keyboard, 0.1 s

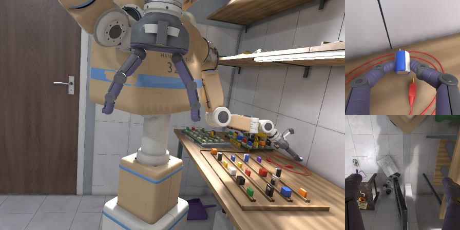R -25 65 356, 0 100 0, 99 0 12, 126, tips 0 -74 146, 0 74 147. L 675 350 1027, 80 60 -4, -6 1 -100, 20, tips 0 18 145, 0 -18 146. Base. Camera 1204, 2 19 98, 99 -11 0

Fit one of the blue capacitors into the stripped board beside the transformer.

L> a2 r2 x15
